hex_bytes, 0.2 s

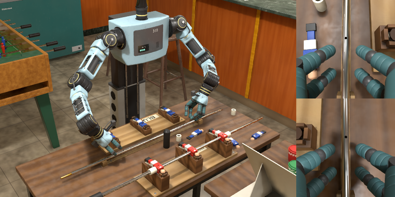R -151 1015 1392, 46 82 35, 60 0 -80, 25, tips 19 -21 131, 19 20 131, -19 21 131, -19 -21 131. L 230 1016 1677, -46 82 -34, -60 0 80, 26, tips 19 21 131, 19 -21 131, -19 -21 131, -19 21 131. Base. Camera 1922, 0 48 88, 100 0 0

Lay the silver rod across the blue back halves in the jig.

7DB7FE8317FA7F87F9C598008008008008008008008008008008008007CF7FA84D800800800C4A800800800800800800800800800800800800800800800
